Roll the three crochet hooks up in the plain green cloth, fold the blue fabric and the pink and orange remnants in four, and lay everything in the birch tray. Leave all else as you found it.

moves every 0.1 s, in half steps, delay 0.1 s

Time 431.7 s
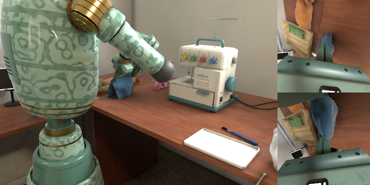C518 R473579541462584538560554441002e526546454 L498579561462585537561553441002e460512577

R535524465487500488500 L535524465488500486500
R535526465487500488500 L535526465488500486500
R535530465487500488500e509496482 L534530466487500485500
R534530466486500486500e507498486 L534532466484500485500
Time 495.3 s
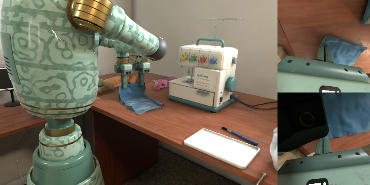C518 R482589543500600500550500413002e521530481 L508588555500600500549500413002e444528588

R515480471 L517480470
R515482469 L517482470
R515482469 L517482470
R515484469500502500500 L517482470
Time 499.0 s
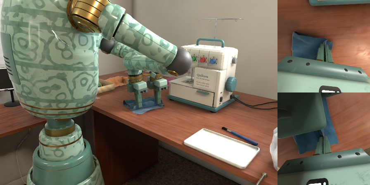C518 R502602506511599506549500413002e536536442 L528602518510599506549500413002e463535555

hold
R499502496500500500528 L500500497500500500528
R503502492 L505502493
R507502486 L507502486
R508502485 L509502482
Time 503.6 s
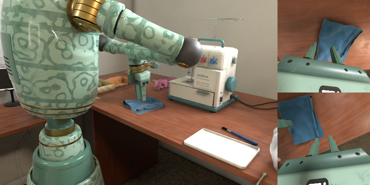C518 R504589493511599506550500413030e541527431 L505597531500600500548500412045e449536577

L488542508
L494528505
L497514503
hold
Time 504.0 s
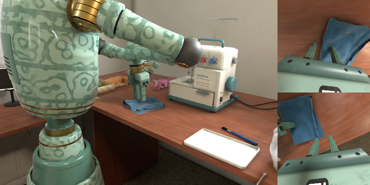C518 R504589493511599506550500413030e541527431 L504604533500600500548500412045e447539577

hold
hold
L502500499500502500496
hold
L500500497500500500496
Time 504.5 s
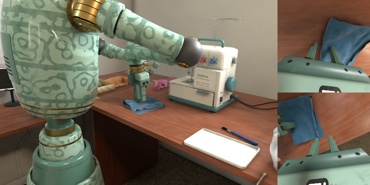C518 R504589493511599506550500413030e541527431 L504604533500600500547500412041e447539576

L500500494
L502500496500500500496
L502498496
L500498497500500500496
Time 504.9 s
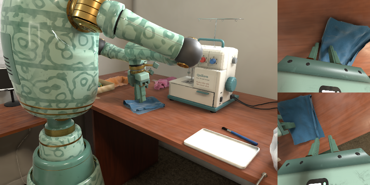C518 R504589493511599506550500413030e541527431 L504604532499600500548500412033e448539576

L500500497
L502500496500500500496
L502500496
L500500497500500500496
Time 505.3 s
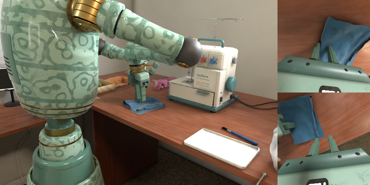C518 R504589493511599506550500413030e541527431 L505604531499600500548500412025e448539575

L500500497
L502500496500500500496
L502500496
L502498496499500498496
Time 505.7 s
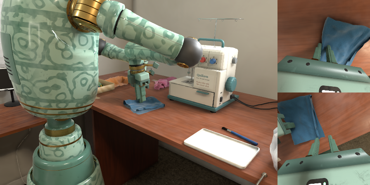C518 R504589493511599506550500413030e541527431 L505605531499600500548500412017e449539574

L502498496
L500500497500500500496
L499500496
L502500496500500500497
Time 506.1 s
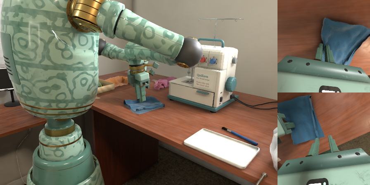C518 R504589493511599506550500413030e541527431 L505605530500600500548500412009e449540574

L502500496
L502502496
L502502496
L500502497502500499497
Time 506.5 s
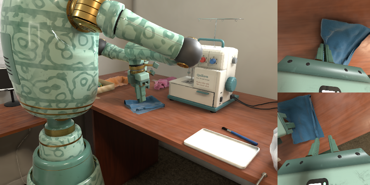C518 R504589493511599506550500413030e541527431 L506604529500600499548499412004e449540573

L502502499
L500502500
hold
hold
L498502501500500500506
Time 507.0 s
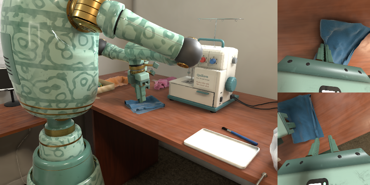C518 R504589493511599506550500413030e541527431 L506604529500600500548500412003e449540573

hold
hold
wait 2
L494492505499498498500
L486484512496496498500
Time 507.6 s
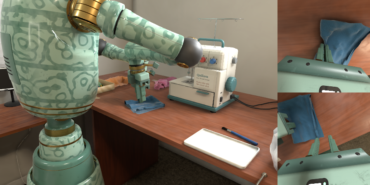C518 R504589493511599506550500413030e541527431 L506604529501600500548499412004e449539574

L477474517495496497500
L470468520495496494500
L464470520495496494500
L460472518493496495500
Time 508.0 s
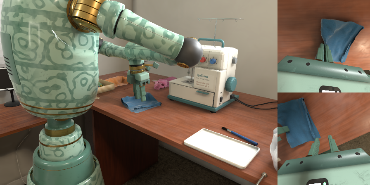C518 R504589493511599506550500413030e541527431 L500598533505600496551494414004e442538583

L456476516495496497500
L455478515495494497500
L454480513495494497500
L452482512495496497500
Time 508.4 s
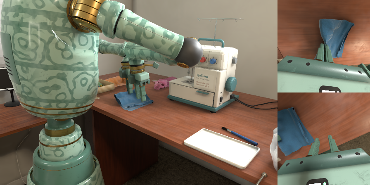C518 R504589493511599506550500413030e541527431 L490593536509599492554488416004e432536590

L452482512496496498500
L454480513496494498500
L453482516495494497500
L452484515495494497500
